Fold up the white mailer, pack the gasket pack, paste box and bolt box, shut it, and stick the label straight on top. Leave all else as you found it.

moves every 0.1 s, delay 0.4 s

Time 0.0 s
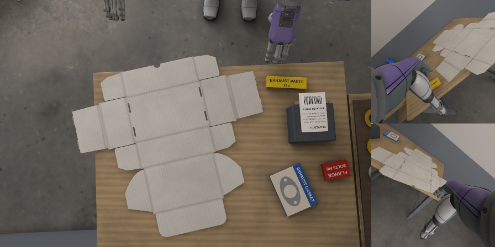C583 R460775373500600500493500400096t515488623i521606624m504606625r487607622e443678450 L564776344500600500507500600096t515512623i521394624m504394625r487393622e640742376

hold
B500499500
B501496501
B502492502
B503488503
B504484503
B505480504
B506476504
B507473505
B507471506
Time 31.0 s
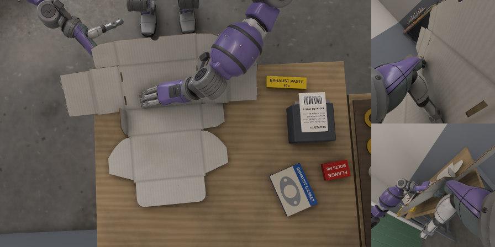C583 R458794347598512514514505401096t515488623i521608623m504606625r487607621e382777433 L494810309499600498599502510096t512537605i518367604m502374611r487369604e561754369

Ri501500500 Lm499490496
Ri500499500
R500503501498500500500i500498501 L501503503
R499510506491502499500i500498501 L500494504502501499500
R498517511484504498500 L500485505504500499500
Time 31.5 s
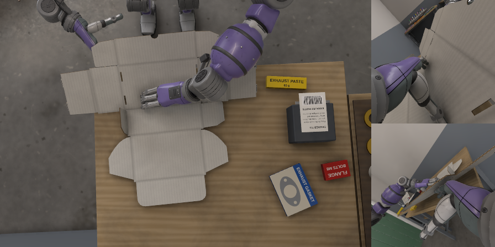C583 R457794350598512514513505401096t515488623i523613621m504606625r487607621e382776436 L493809308497600498599503510096t516536607i522370607m505372610r487369604e561754369

R498521514481505497500i499498501 L499485507507500500500t499501499i500502501
R498522514481505497500i499496501 L498491508510500501500t498503497i497495496
R499522512481504497500i499496501 L498496509511501501500i496493495
R499522510481504497500i499498501 L498496509511500501500t499502498
R500521508481505496500 L498496509511500501500
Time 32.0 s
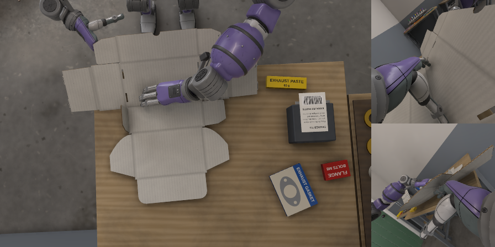C583 R457800354599511507508486401096t515488623i523610623m504606625r487607621e394783445 L493804311498600504599502510096t517533609i525378612m504370609r487369604e561752368

R502520505481505496500 L498498509511500501500
R503520503481504496500 L498505510t500501500
R503520502483505496500 L499513510
R505525504488508493500 L499516511
R507530504493511491500 L499516510
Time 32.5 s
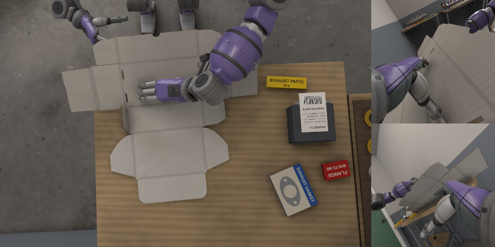C583 R456810358600505495497453412096t515488623i521606624m504606625r487607621e414790446 L492802316496597524599502510096t515535607i522371607m504370609r487369604e558752366

R510534499498512489500 L499517509e503505505
R510531494500511489500 L499517507
R507519494501507493500 L500516504
R503507498 L500515502
L500513502
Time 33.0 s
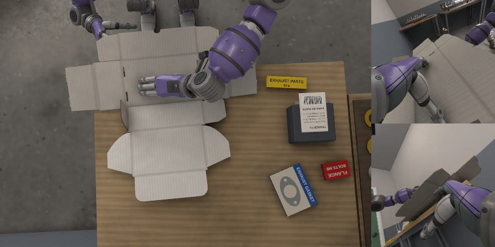C583 R459824359597488478476439425096t515488623i521606624m504606625r487607621e427795434 L491810322496597525599502510096t515536607i521371607m504370609r487369604e559755369

L500516502501500499500m498501501
L500516502r500501501
L500516503t498499501
Lt497498502m496503503
L501515504t496498502m496504504r498502502
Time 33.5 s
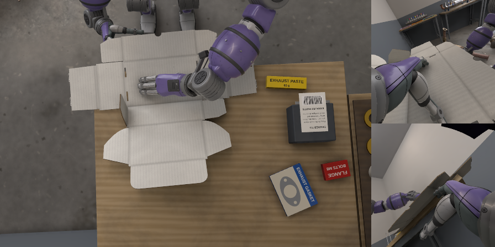C583 R461828357594482472467441426096t515488623i521606624m504606625r487607621e431795428 L491814322494597524599503510096t517537605i521371607m506368607r488369604e558757370

Lt496497503m496505505
Lt496497503m496506505r498503502
Lt495497503m496507505r498503503
Lm496508506
Lt495496504m497509506r498504503
Lt495496504m497510506
Lt494495504m497510506r498504503
Lm497511507
Lt494495505m497512507
Lt494494505r498504503
Lm497513507r498505503
Lt493494505
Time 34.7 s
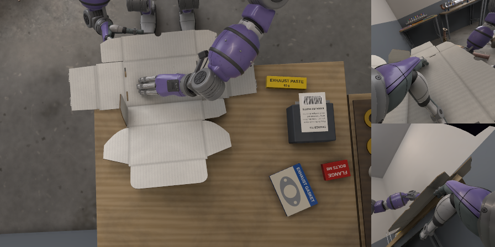C583 R461828357594482472467441426096t515488623i521606624m504606625r487607621e430795428 L491814322494597524599504510096t516538605i521371607m504367607r487369604e558758370

Lm497514508
Lm497515508r498505503
hold
Lt493493506m498516508
Lt492493506
Lm498517508
hold
Lt492493506m498518508r498504504
hold
Lm498519509
Lt491493506
Lm498519509
Lt491492506m498519508
R501500504500499501500 L502518503r498504502
R502499512500499503500 L502521502
R501493514501498504500 Lm498519508
R498485509500496504500e491497528 L502521503r498504502
R495480503500494505500
R494479498500493506500 Lm498519509
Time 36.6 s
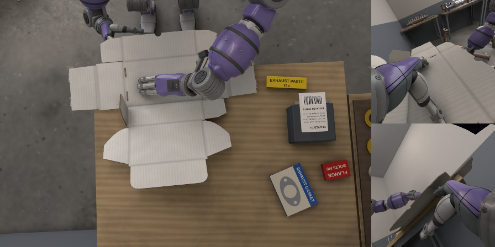C583 R462828360595484473469440426096t515488623i521606624m504606625r487607621e430795431 L491814322493597523599505511096t516538605i521371607m504369608r488370605e558758370

R502507497500502498500 L500501498500500500500t489491506r498503501
Ri503503499
Ri503505499 Lr500499499
Lt496495504m498507503r501496498
Lt497495504m497506502
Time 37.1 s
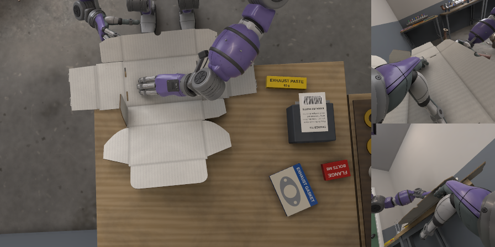C583 R460823363597490479478439424096t515488623i519602625m504606625r487607621e427794440 L490813322492597522599505511096t514537606i521371607m504373610r486372606e559758370

Lt498496503m498504501r501498499
Ri501503499 L502507501t499496503m498502501
L507506507498500496500t500497503m498500500
L512506513496500493500t501497502m498499499
L511510513t503499501m499499499
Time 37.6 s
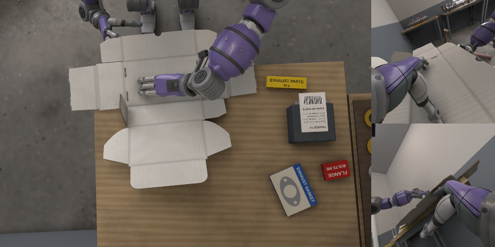C583 R461824362596488476474440425096t515488623i521605625m503606625r487607621e428795438 L490812321492597522599506511096t510534608i521371607m504379613r487370605e559758370

Ri500503499 L506515507t504500500m501502501
L502518503501501498500t504501500
L502521503t504501500m502504504
L503521505t504501500
Lt503500500m501502505
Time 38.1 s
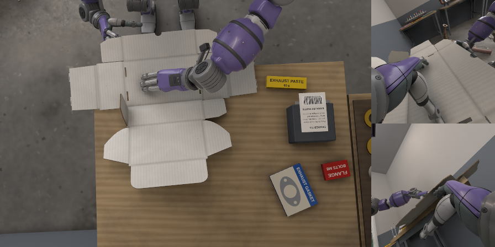C583 R461824362596488476474440425096t515488623i521605624m503606625r487607621e428794438 L493813324497598517599502511096t511533608i521371607m501370607r487370604e564758373

hold
Ri501502499 Lt503499501m501505506
R500499500 Lm500508507
R498492501500498502500 Lt503498502
R497486502500496503500 Lt503498502m500510507
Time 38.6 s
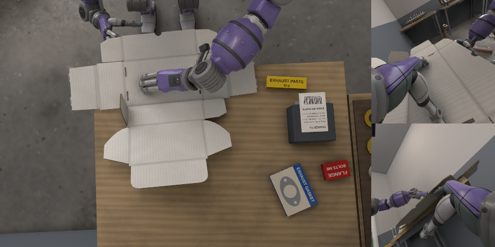C583 R461824362596488476474440425096t515488623i521606624m503606625r487607621e428794438 L492814324496599516599502510096t514537605i521371607m504367606r487369604e563758373

R498488501499497503500 Lm500511508
R499494500499498501500i503506498 Lt503498503m500512508
Ri504507498 Lr501500501
Ri505508497 Lm499513509
Ri505508497 Lm499514509
